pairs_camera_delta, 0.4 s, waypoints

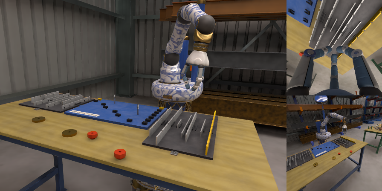R 207 -36 831, -15 96 22, 92 22 -33, 16, tips 0 -16 146, 13 8 146, -13 8 146. Base. Camera 1207, 3 -97 -23

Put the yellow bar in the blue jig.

position x=+93 y=+77 z=+1 rotation rx=+0.6 ry=+3.2 rz=-6.2 grip=+2 thumb thumb_x=+0 thumb_y=+0 thumb_z=+0 index index_x=+1 index_y=+1 index_z=+0 middle middle_x=-1 middle_y=+1 middle_z=+0 | base forward=+0 left=+0 turn_left=+0.0
